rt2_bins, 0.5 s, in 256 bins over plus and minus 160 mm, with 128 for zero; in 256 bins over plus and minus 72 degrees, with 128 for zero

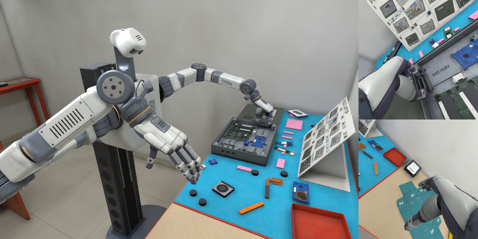R 460 -340 304, 0 0 -100, 99 17 0, 96, tips 15 -12 123, 21 106 124, 4 106 125, -13 107 122, -28 104 102. L 535 522 60, 0 0 -100, -100 -1 0, 22, tips 15 -20 125, 15 -71 126, 7 -44 67, -10 -42 60, -22 -41 54. Base. Camera 701 -709 628, -46 79 -41, 87 48 -5

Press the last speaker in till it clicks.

0 128 128 128 128 128 128 0 128 128 128 128 128 128 128 128 128 128 128 128 128 128 128 127 129 132 128 128 128 189 128 130 129 128 126 129 127 128 132 128 129 129 127 128 128 128 128 128
